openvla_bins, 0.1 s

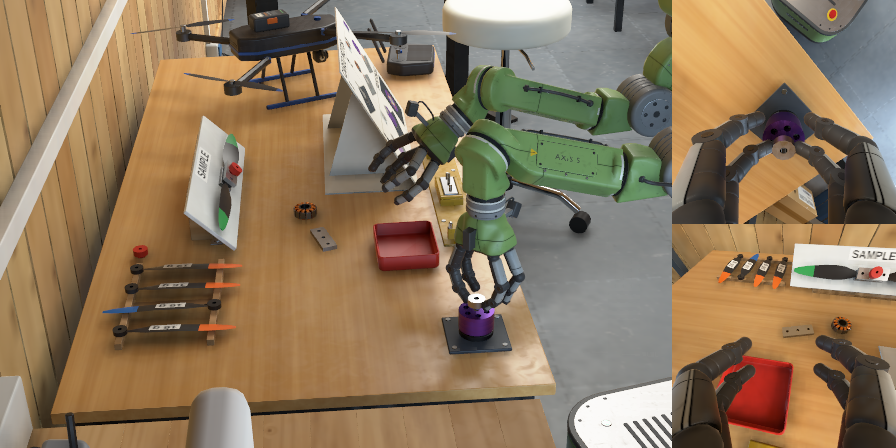R 95 -78 1966, -74 66 15, -23 -45 86, 71, tips 18 -43 147, 18 43 147, -18 43 147, -18 -43 147. L 235 113 1714, 4 88 47, 73 29 -62, 43, tips 19 29 147, 18 -29 147, -18 -19 146, -18 19 145. Base. Camera 994, -4 -88 -48

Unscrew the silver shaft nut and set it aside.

128 128 128 128 128 128 144 128 128 128 128 128 128 128 128 128 128 128 128 125 128 129 126 89 107 86 128 128 128 128 128 128 128 128 128 128 128 128 128 128 128
